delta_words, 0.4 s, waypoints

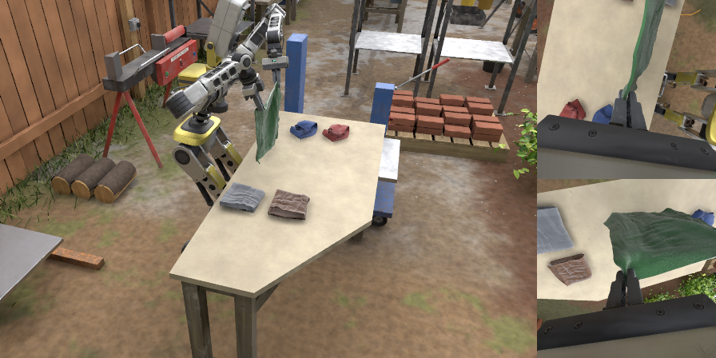R -24 731 1599, 34 93 11, 18 -18 97, 4. L 48 736 1841, 10 91 -41, -95 21 24, 3. Base. Camera 1803, 1 56 83, 100 -1 0

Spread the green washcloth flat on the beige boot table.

R left 15 down 35 away 5 tipleft 1 close 1 L left 20 down 35 away 5 tipaway 1 cw 1 tipleft 2 open 1
